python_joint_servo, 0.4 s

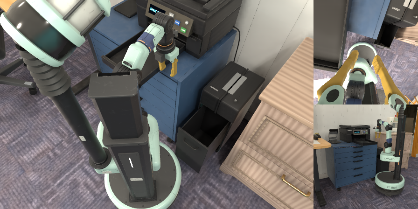R joints 40 -6 80 -2 99 3, 223 -145 756, 7 -9 -99, -69 -72 2, 40. Torso joints 315. Camera -398 -83 1388, 58 -1 -81, -5 -100 -2
arm.servo_j([0.698, -0.104, 1.405, -0.028, 1.728, 0.058])
arm.gripper.move(0.040)
torso.move(0.315)

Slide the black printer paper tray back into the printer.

arm.servo_j([0.151, -0.230, 1.529, -0.075, 1.748, 0.612])
